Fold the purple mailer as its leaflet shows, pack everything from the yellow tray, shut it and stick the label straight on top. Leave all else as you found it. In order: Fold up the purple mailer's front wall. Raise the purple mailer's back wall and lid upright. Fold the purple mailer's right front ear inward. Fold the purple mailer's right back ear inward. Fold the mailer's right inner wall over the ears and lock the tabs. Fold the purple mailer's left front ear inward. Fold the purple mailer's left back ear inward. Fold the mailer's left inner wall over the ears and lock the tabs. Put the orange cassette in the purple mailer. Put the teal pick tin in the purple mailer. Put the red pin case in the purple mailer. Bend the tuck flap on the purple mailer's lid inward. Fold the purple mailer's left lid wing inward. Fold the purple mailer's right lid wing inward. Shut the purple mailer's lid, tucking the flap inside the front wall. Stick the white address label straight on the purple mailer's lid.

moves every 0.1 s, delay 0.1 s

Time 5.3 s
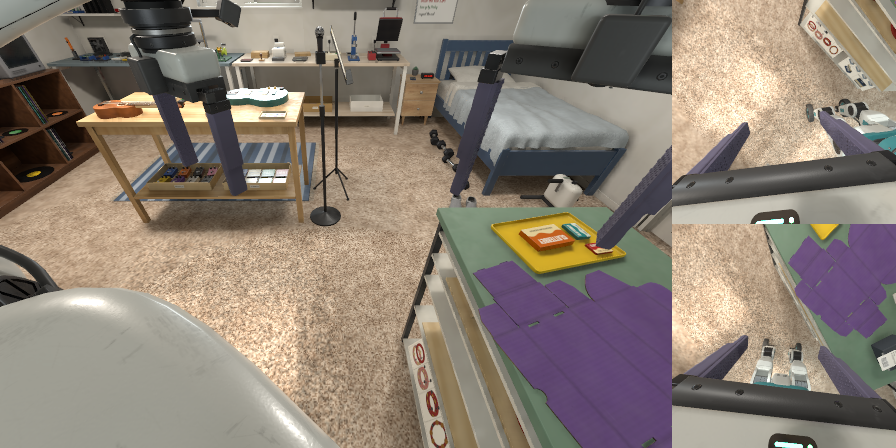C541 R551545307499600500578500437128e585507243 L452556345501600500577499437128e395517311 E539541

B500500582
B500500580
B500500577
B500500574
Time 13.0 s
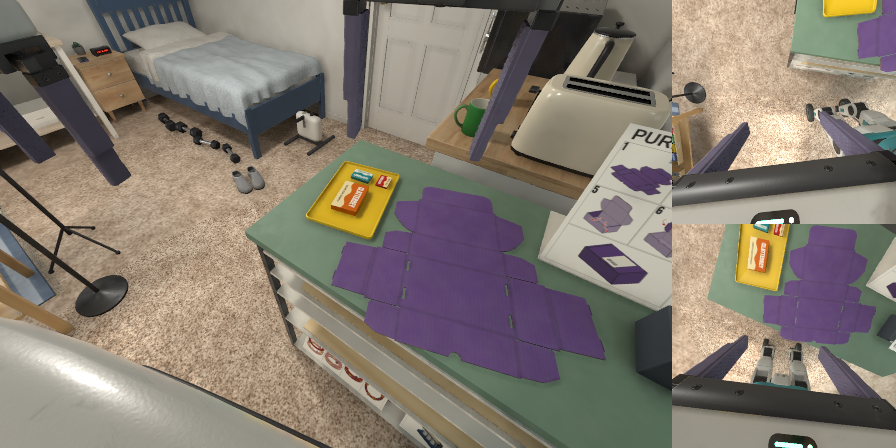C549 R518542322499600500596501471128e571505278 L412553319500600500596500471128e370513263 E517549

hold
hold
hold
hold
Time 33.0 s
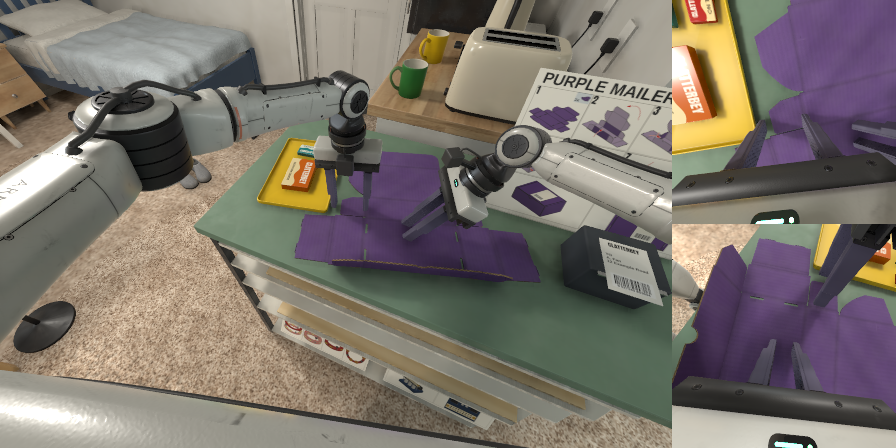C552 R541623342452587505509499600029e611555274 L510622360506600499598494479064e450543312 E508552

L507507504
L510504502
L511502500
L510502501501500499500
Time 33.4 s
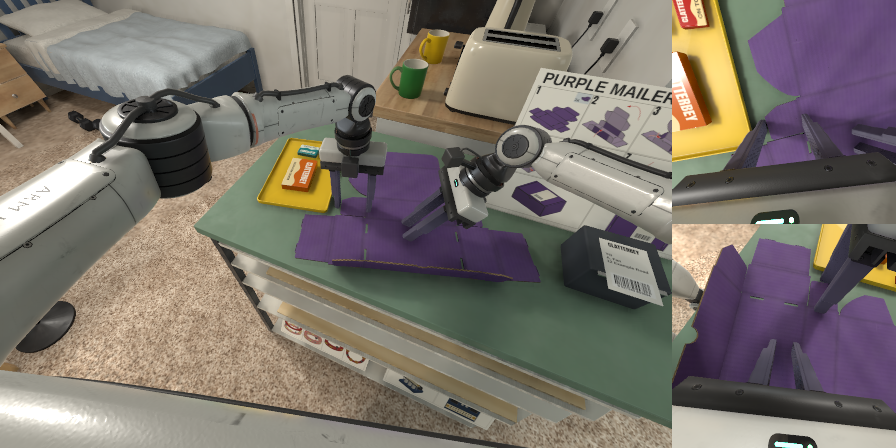C552 R541623342452587505509499600029e611555274 L512624361505600499597495478065e455544311 E508552

L509500501506500497500
R501520495 L508498501512500494500e465490506
L508497501515500493500
L508497500515500494500
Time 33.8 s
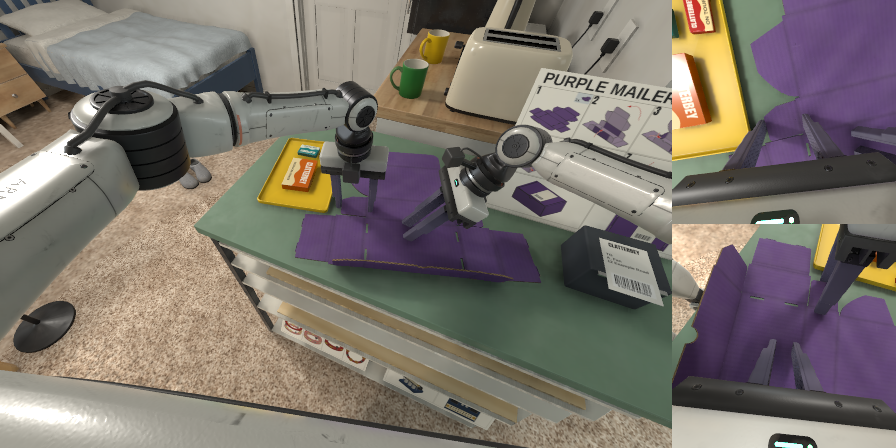C552 R541623341452588505509499600029e612555274 L513623361508599512598495479066e449543312 E508552

L508497500514498495500
L508497500512496495500
L507498500507493495500
L506499501501490494500
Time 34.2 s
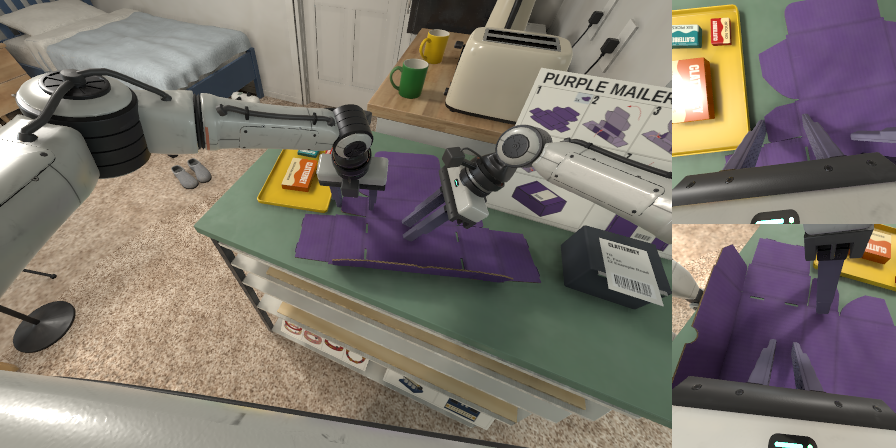C552 R541623341452588505509499600029e612555274 L513622362510594533599495484066e440539312 E508552

L505499500498490491500
L505497499498493487500e481501499
L506494498497498484500e474503498
L507491497496501483500e470505496
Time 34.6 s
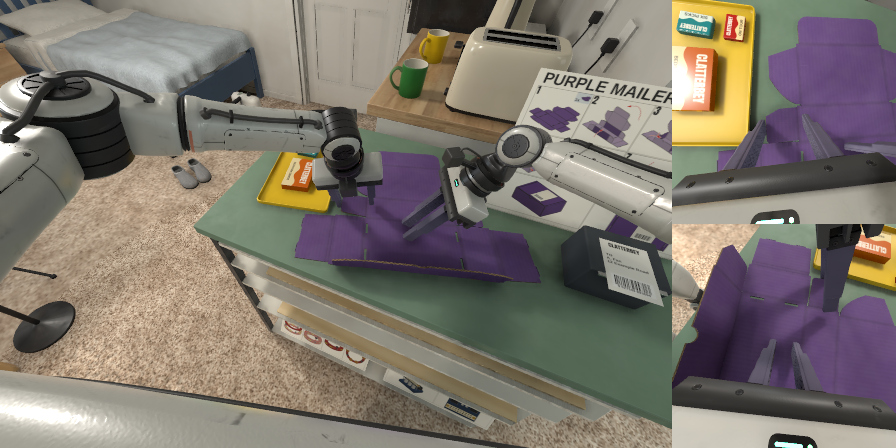C552 R541623341452587505509499600029e612555274 L513621363519592535598482496066e435539312 E508552

L509490497496503485500e476506496
L510491496496505489500e485505497
L513494494496506497500e501501500
L516497493497506504460e518495504
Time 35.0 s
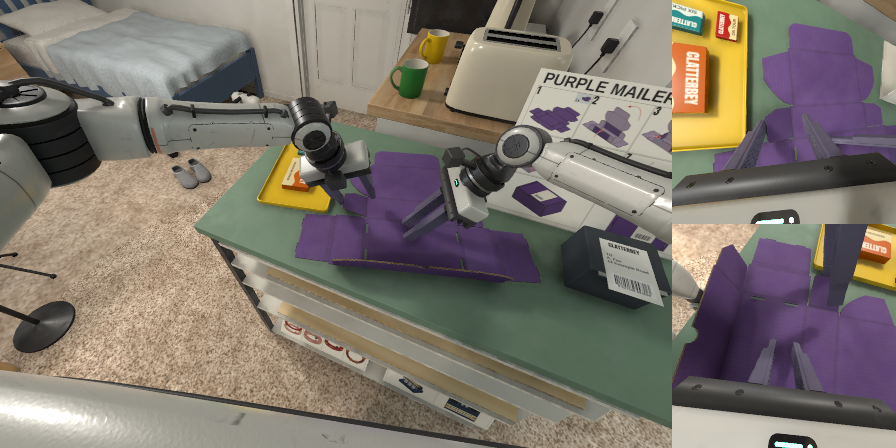C552 R541623341452588505509499600029e612555274 L514617362535589529594466492065e425541310 E508552

L516499494498504510460
L512501495498502514460
L508502495499500515500
L505501496501500515462
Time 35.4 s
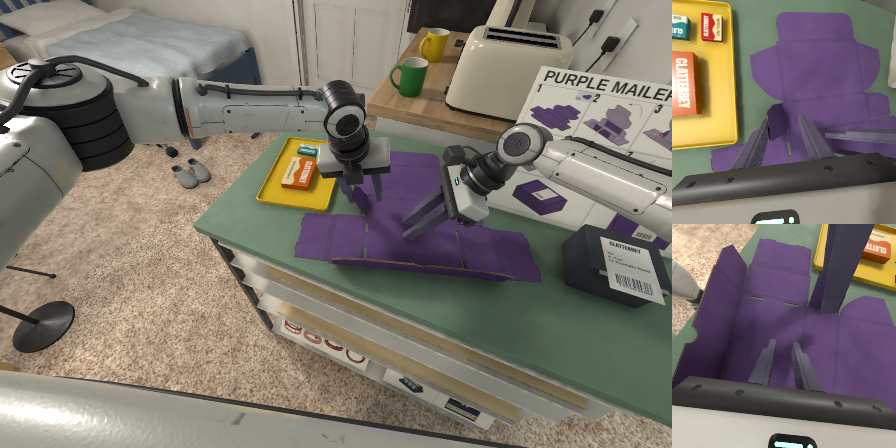C552 R541622341452587505509499600029e612554274 L519615359521595525598482488041e436537312 E508552

L502498501501500513500
L501496505499500510500
L501497505499500506500
hold
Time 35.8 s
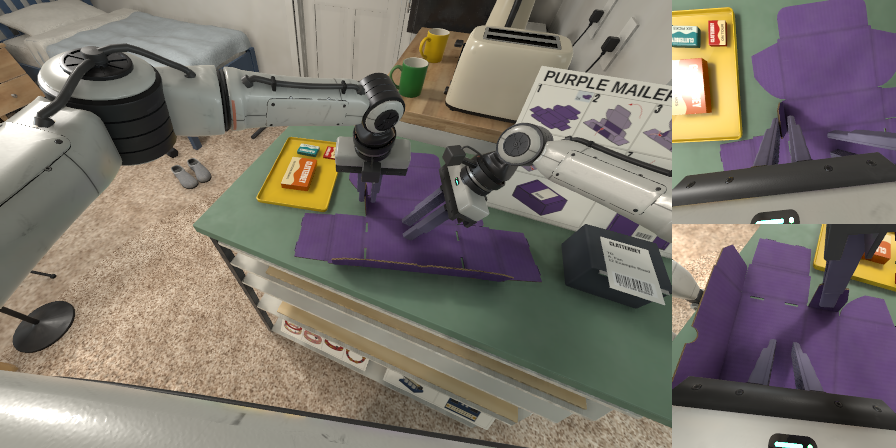C552 R541622341452587505509499600029e611555274 L520614359504597525599499488014e449534312 E508552

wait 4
L501502502
hold
hold
hold
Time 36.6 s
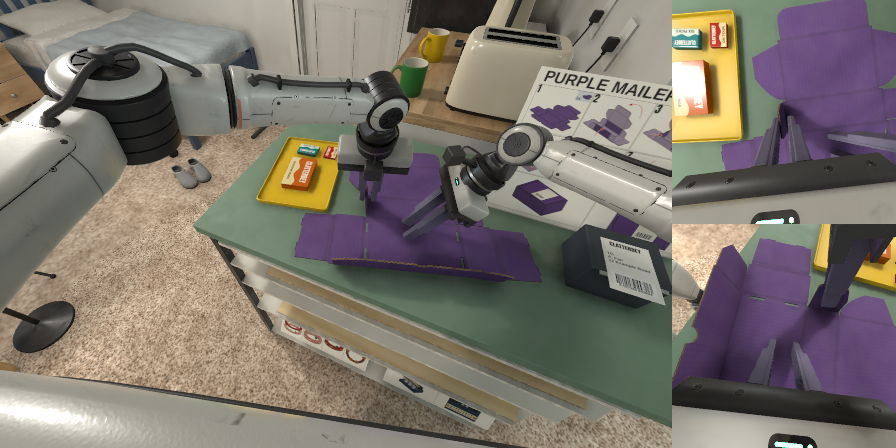C552 R541622341452587505509499600029e612555274 L520613360503597525599500488014e451534312 E508552

L501502501500500500495
hold
hold
L500502501499500500497
hold
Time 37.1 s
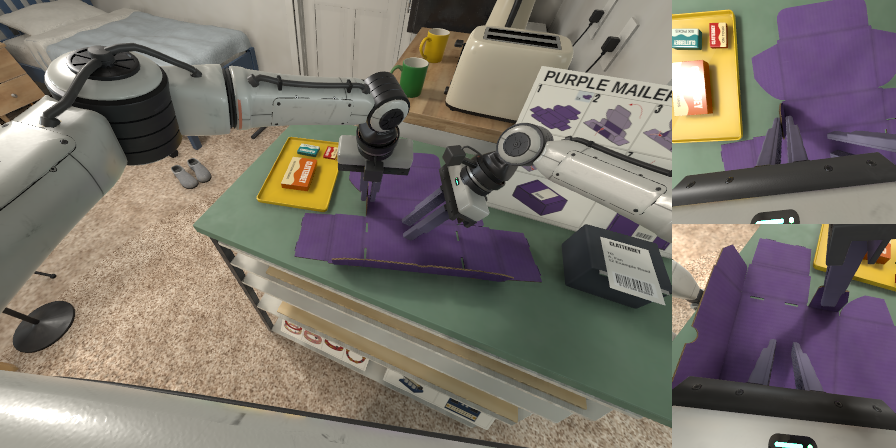C552 R541622341452587505509499600029e611555274 L520613359503597526599500488003e451534312 E508552

L500502502500500500497
hold
hold
L500502502500499500505
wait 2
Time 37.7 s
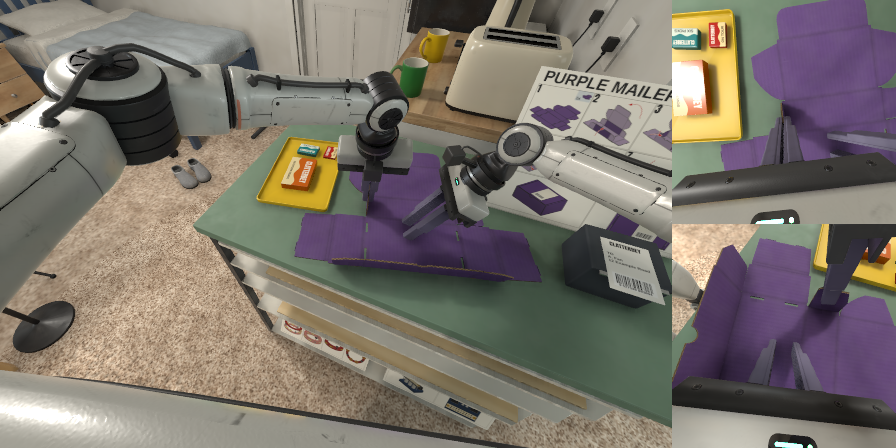C552 R541622341452587505509499600029e611555274 L520613359504597525599499488002e450534312 E508552

L500502502500500501500
hold
hold
hold
R502520494 L500500497503499500500
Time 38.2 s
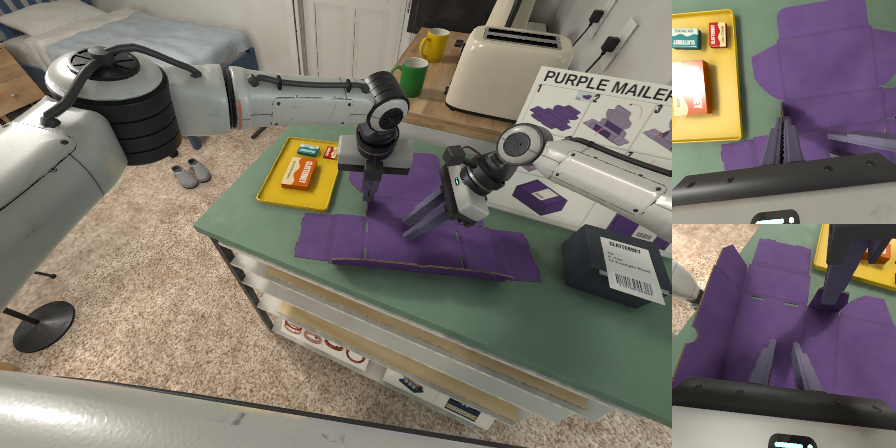C552 R541622341452587505509499600029e611555274 L520613359503597525599500488002e451534312 E508552

L499498492506499500500
L498498487506500499500
L499498485505500499500e489490500
L499500483505500500500e495490500
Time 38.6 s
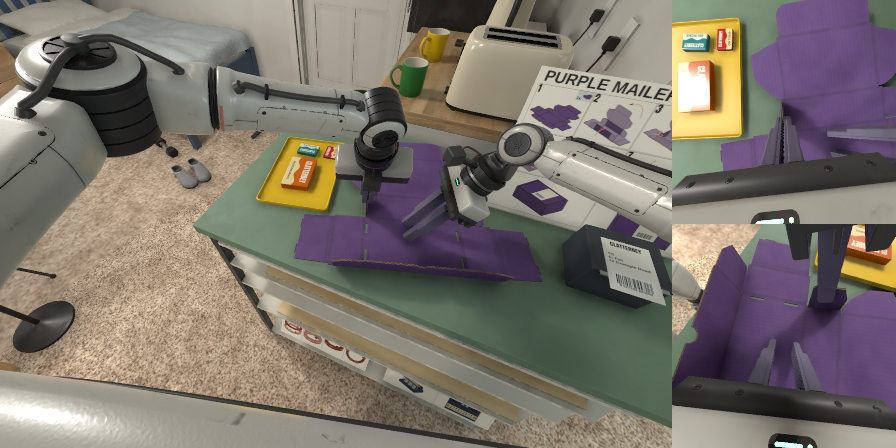C552 R541622341451587505508499600029e612554274 L519612356505593536599499489003e446532312 E508552

R503521496500501498500 L500502482505501500500
R504520497502503498500 L500504481505501500500
R504520497505504497500 L500507481504501500500
R504519497506505497500 L500509481504501500500
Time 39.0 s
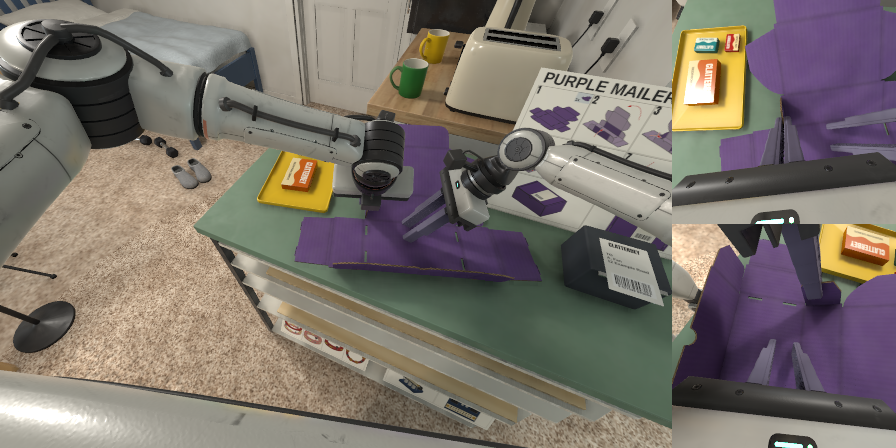C552 R541623341451587508510496599030e613555273 L519612352506587548599499489002e444529312 E508552

R504519497506506497500 L499512481504501500500
R505519497507506497500 L499515482504501500500
R505518496507505497500 L499518483503501500500
R505518497506505497500 L500520485503501501500
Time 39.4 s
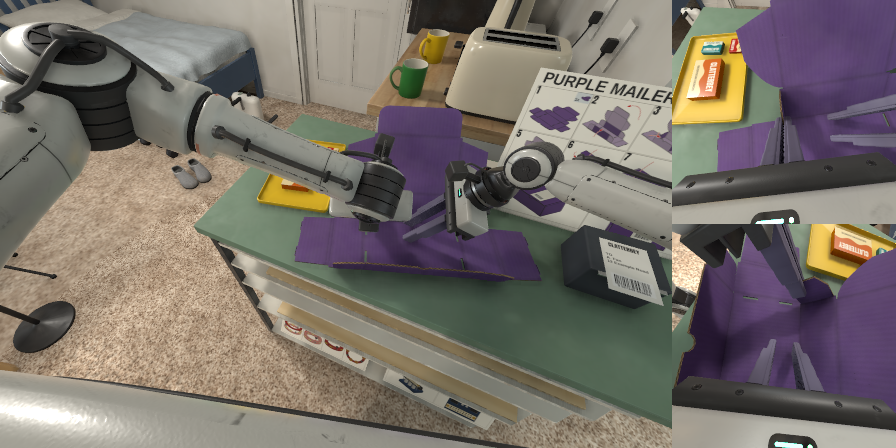C552 R542622341454586522518485597029e617555268 L518614347508581559599499489003e444530312 E508552

R505518497505505497500 L499522487503500501500
L499523489503500500500
R504519497 L500522493503501500500e509511499
L500520496
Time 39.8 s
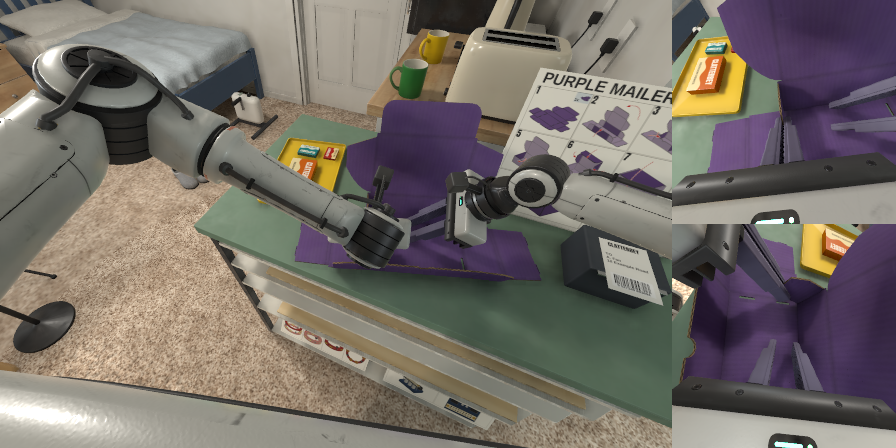C552 R542622341456584531523477595029e620555265 L518619342508574567599500488003e447534313 E508552

L500518499
L500517501497500500500
L500517502
L501516502
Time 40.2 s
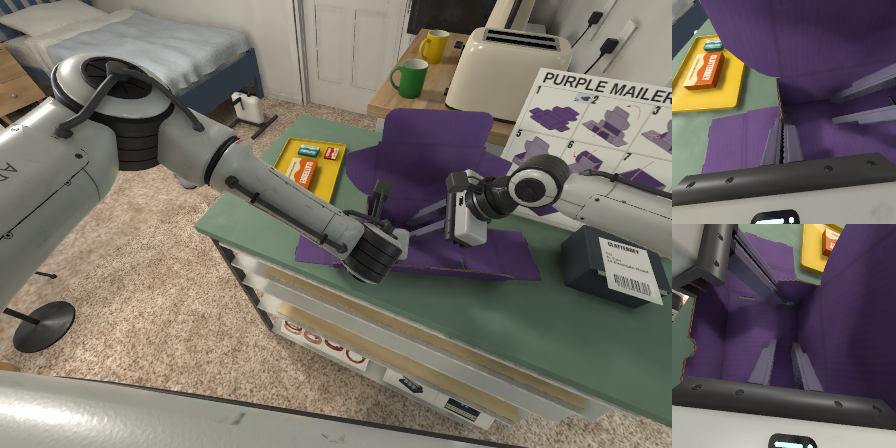C552 R542622341456584531523477595028e621555265 L518622342508573568599500488002e449536313 E508552

hold
hold
R504514497 L499518500497500500490
R504508497 L498519499
R504503497
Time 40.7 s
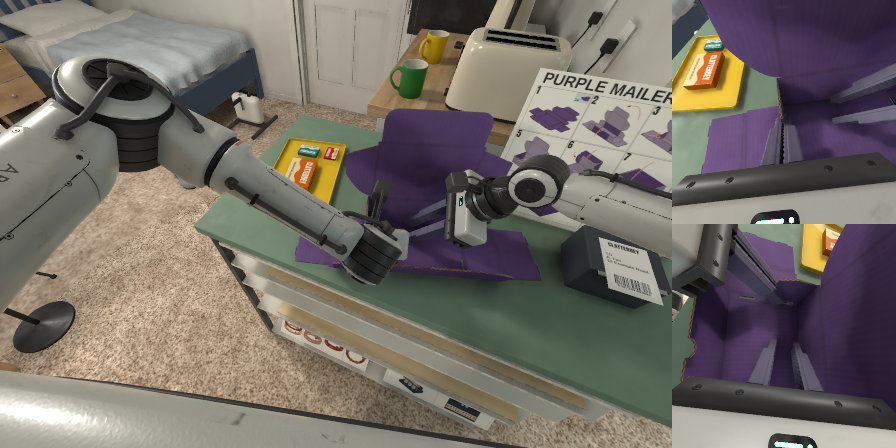C552 R542622341456584531523477595028e620555265 L518621341508572568599499488002e449536312 E508552

R505496496499500498511
R512485493498501498500
R519472493497502498522e511479492
R524466489496503497500e513478488 L499519499499500501500
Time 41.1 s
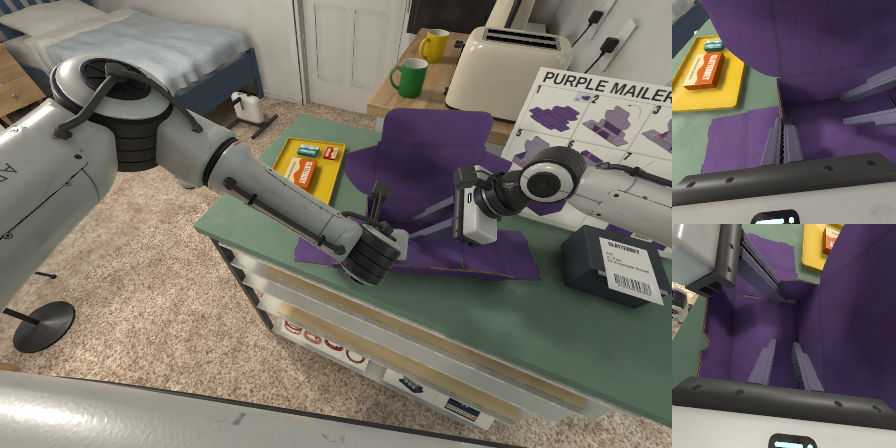C552 R545616338458586530523479595030e622553263 L518621341508572569599499489002e448536312 E508552

R527465487496503497532e513480485 L499519498501500500500
R529469486495504497500 L498519498502500500500
R531475485494505498523 L498519498503500500500
R534484482494506498500 L498519498503500500500
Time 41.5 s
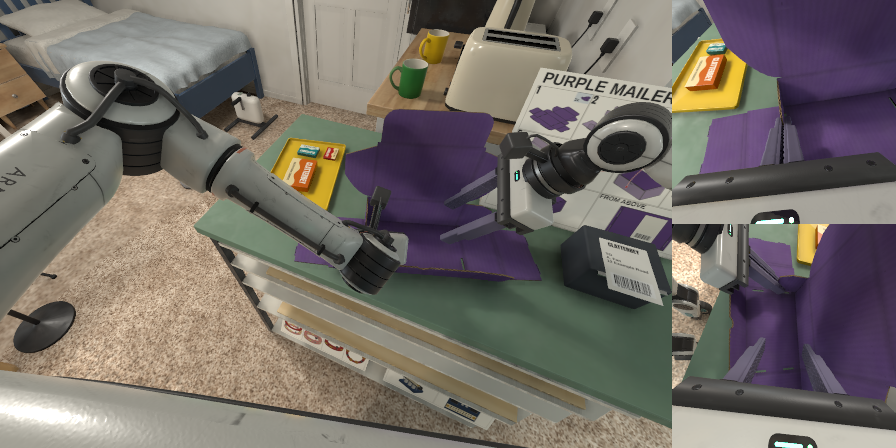C552 R557602331464589527528483594078e628544256 L518622341509569572599499489002e449537312 E508552

R537491479494507498523 L498519498503501500500
R536496479493507499500
R533500481494507499512
R527504486495505499500 L498519499497500501500
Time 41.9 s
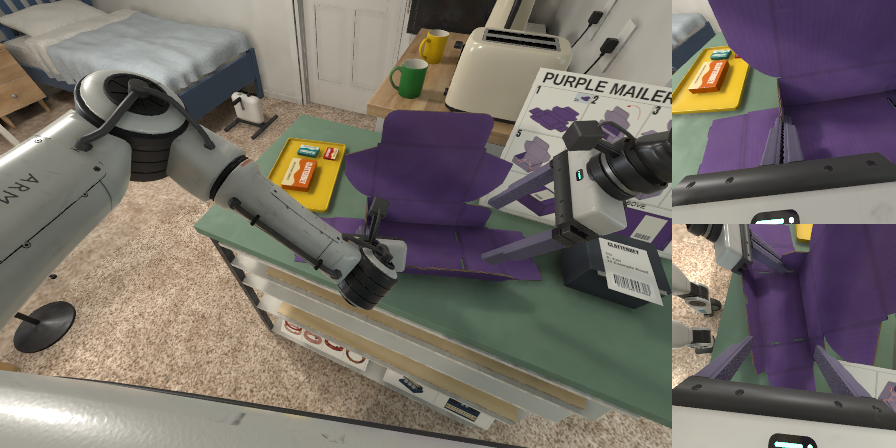C552 R573597322468592523538490592121e633540245 L518621341510564576599499488002e451539312 E508552

R522508489495504499505
R516514493496503500500
R511521496497502501500
R507528500498500502500
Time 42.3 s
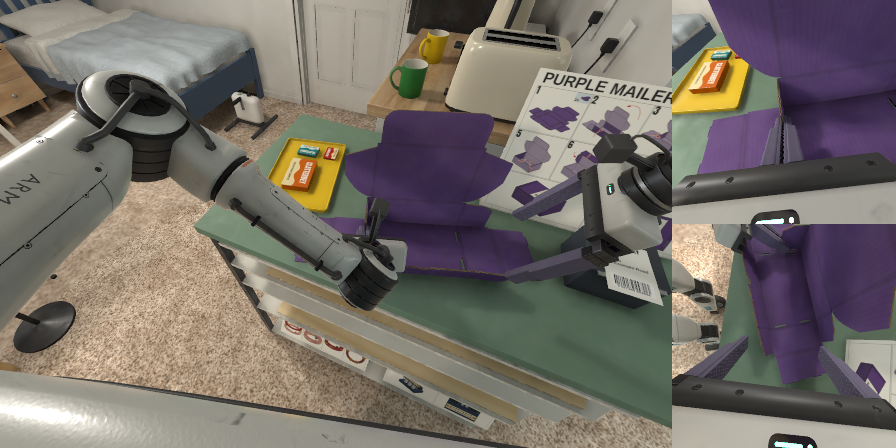C552 R581601317470593519543495590128e636540238 L518621341510564576599499488002e451539312 E508552

R506532502498499502500
R504531503499499502500
R503527504499500502500
R503521509500500502500e498502507
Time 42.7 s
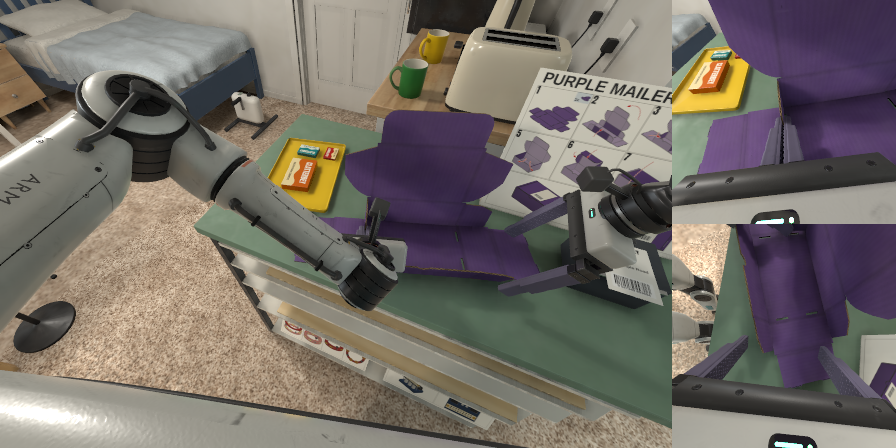C552 R583614317467593517542498591128e635543237 L518621341509564576599499488002e451539312 E508552

R503516515501500503500e497503510
R503509521501500504500
R503505525501500504500
R504502528502500505500
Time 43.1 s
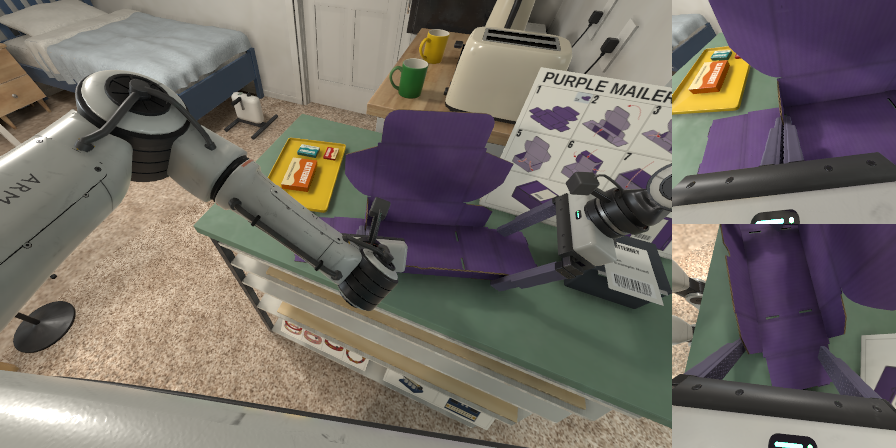C552 R584619323462591518542500591128e634545241 L518621341509564576599499488002e451539312 E508552

R503502527503500505500
R503501519
hold
hold
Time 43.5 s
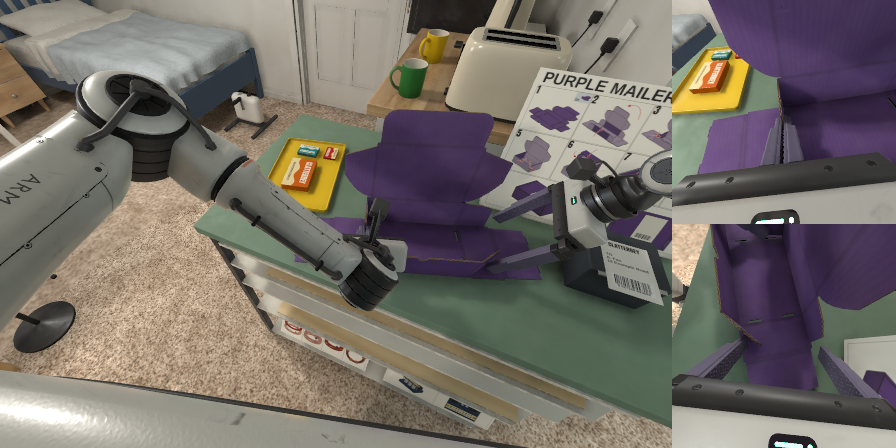C552 R585619331457588520542500591128e632547247 L518621341509564577599499489002e451539312 E508552

R500502502
hold
hold
R500503502
R500504504
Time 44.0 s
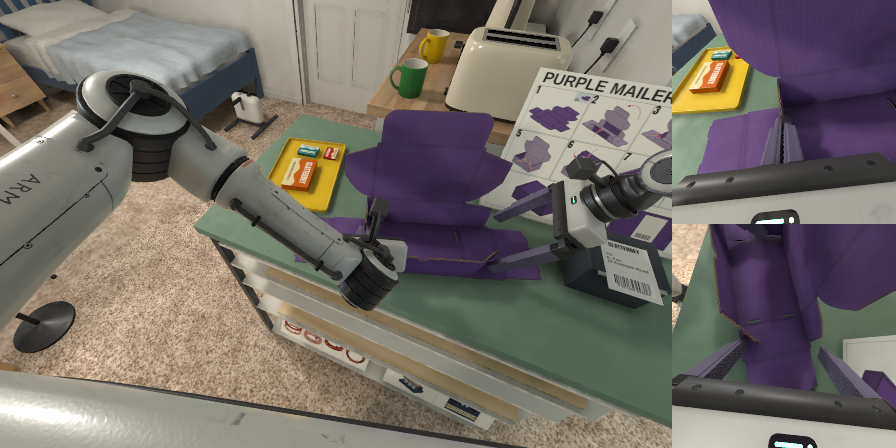C552 R585619332457588520542499591128e632547247 L518621341509564577599499489002e451539312 E508552

hold
hold
hold
R501502507500499500500
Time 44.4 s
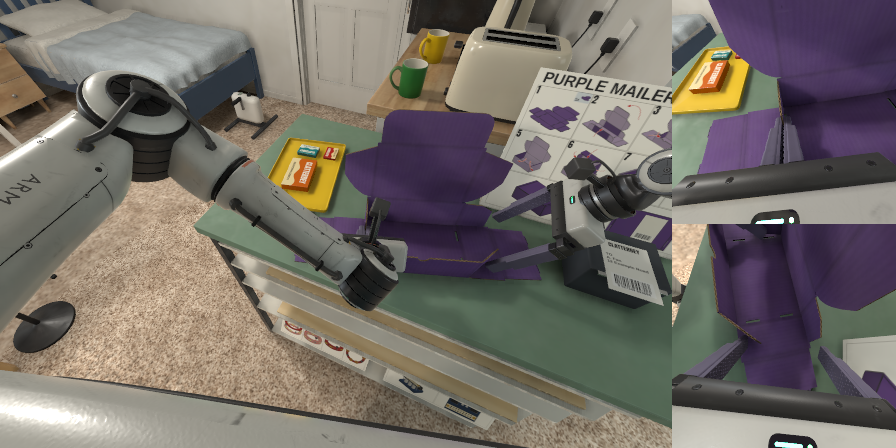C552 R585620332457588520542499591128e632547247 L518621341509564577599499489002e451539312 E508552

R501502512500496500500
R496501511502491501500
R491501507503486501500
R489501504503485501500
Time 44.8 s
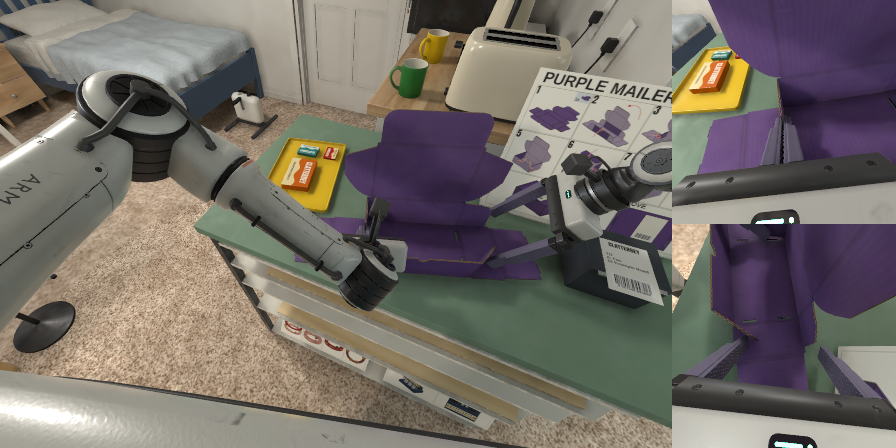C552 R584620335455587517532498595128e630548251 L518621341509564577599499489002e451539312 E508552

R490501503503486501460
R493501500503492499460
R496501499503498497460
R498500499504501496460
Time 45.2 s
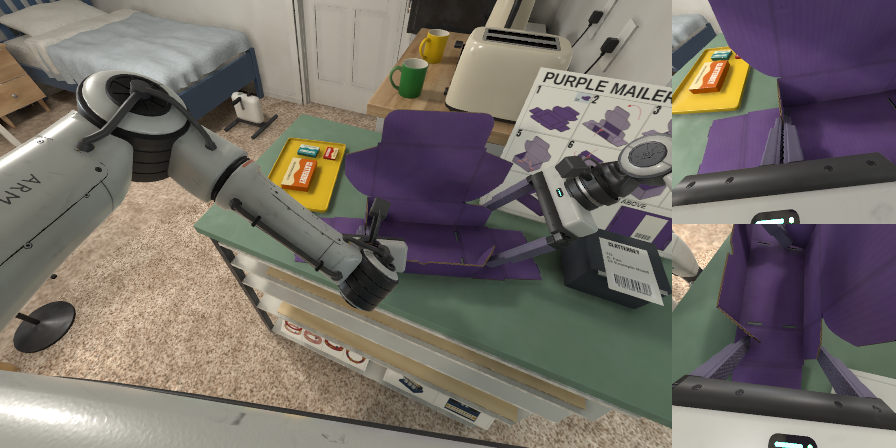C552 R580619335453587514516493598109e628550254 L518621341509564577599499489002e451539312 E508552

R499500498504502496469
R499501497504502496500
R498501496504502496500e506493489
R497500496504501497500
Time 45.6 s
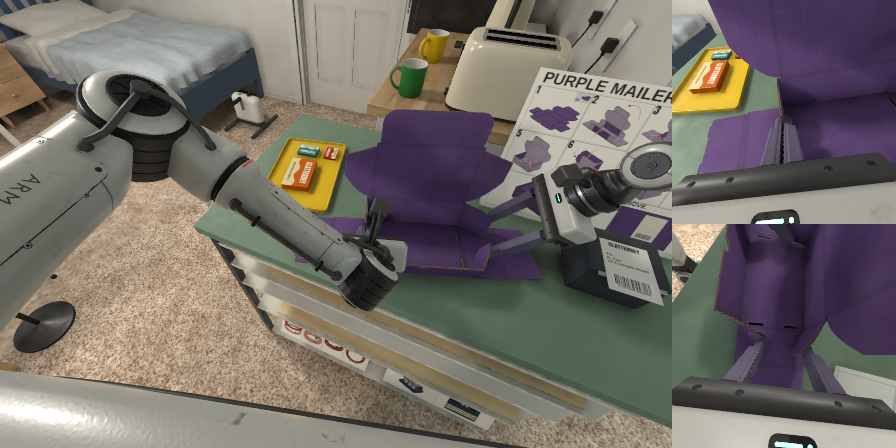C552 R580619333459589521518485597068e630548250 L518621341509564577599499489002e451539312 E508552

R498500498503501497500
R499501499
hold
hold
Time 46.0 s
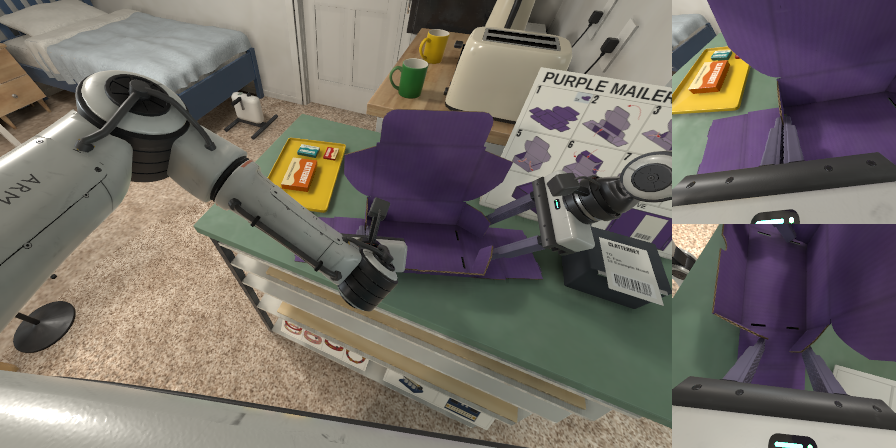C552 R579618332463589525519480596068e632546247 L518621341510564577599499489002e451539312 E508552

hold
R491501502500500497506
R483501503499500494500
R478501504499500493500
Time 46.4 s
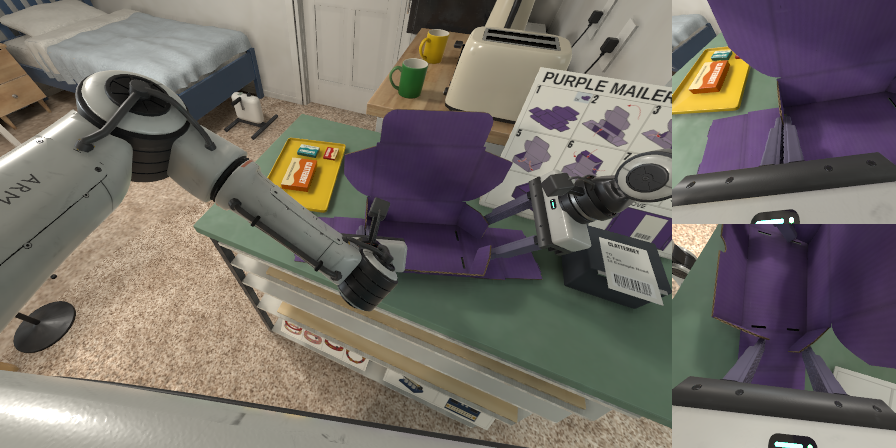C552 R577618332466590525518480596067e632546247 L517621341509564577599499489002e451539312 E508552

R478501505499499494500
R478500505499499494500
R477500504499500493500
R476501503499499494500
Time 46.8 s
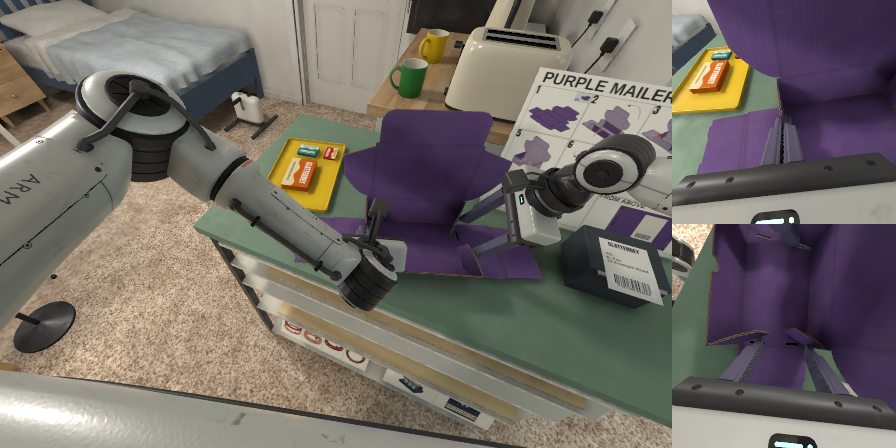C552 R569618333476594524516479596074e628546255 L517621341510563577599499489002e451539312 E508552

R480500504499499495500
R489500504
R495501503500500499500
hold
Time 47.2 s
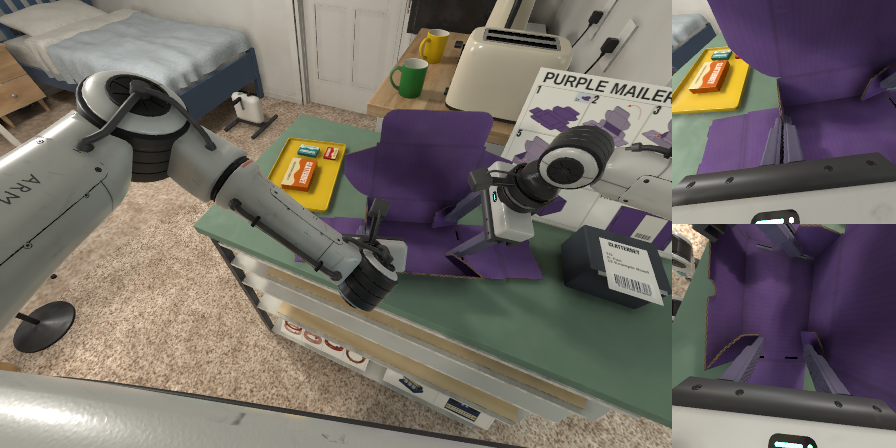C552 R562617333482596523514479597074e624546262 L518621341510563577599499489002e451539312 E508552

R502501502
R513501501
R526501500
R536500498499500500500e511493483
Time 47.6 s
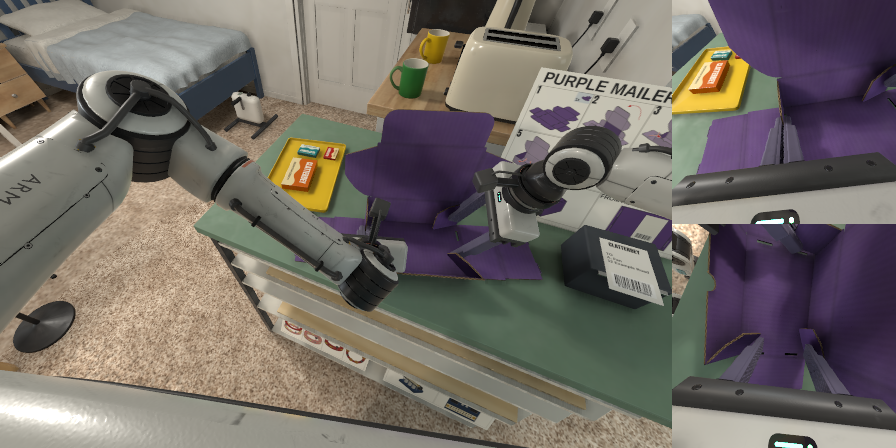C552 R566617333482596524514479597073e625546261 L518621341510563577599499488002e451539312 E508552

R541500497498500499497
R546501496494501496500
R551503494490501492494
R553503494489501490500
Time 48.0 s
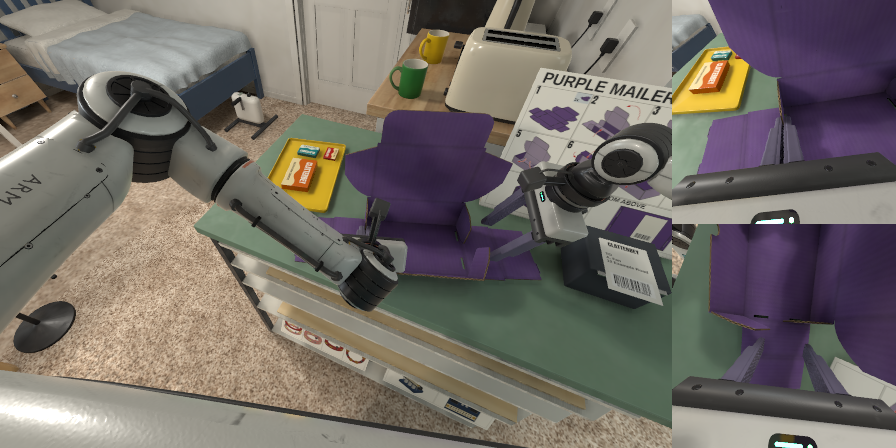C552 R584617331486597518514484598068e629544254 L518621341509563577599499488002e451540312 E508552

R552503494489502490500
R544503495490502492500
R535505496492501494500e498495505
R527510498495500496500
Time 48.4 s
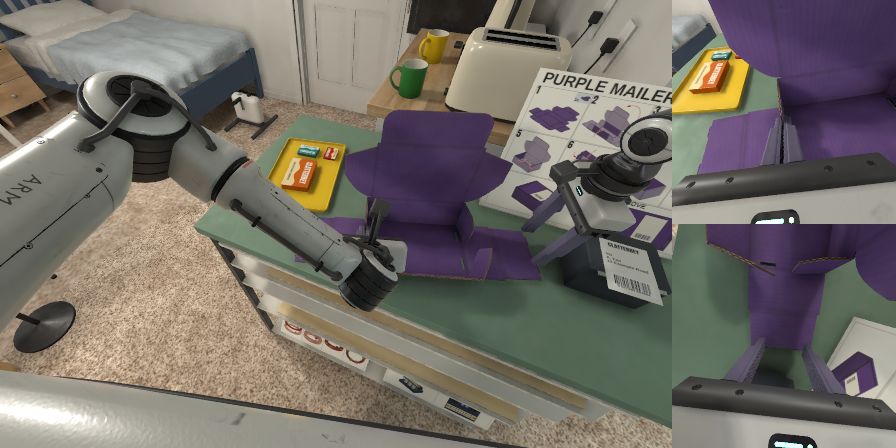C552 R605618327498600503515497599068e629542255 L518621341509563577599499489002e451540312 E508552

R520513500498500497500
R511510500
hold
R501502502
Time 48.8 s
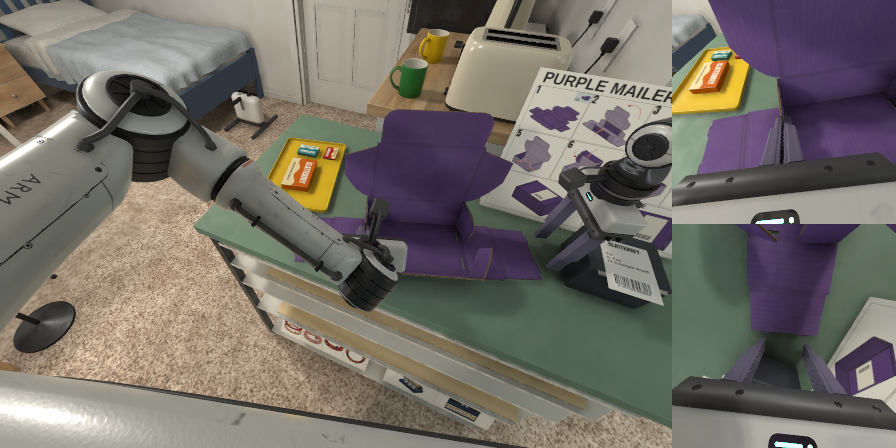C552 R612621326502600500514500599068e629542255 L518621341509563577599499489002e451539312 E508552

hold
R500503502
R500506502 L499521499
R500509503 L499523499
R501511503
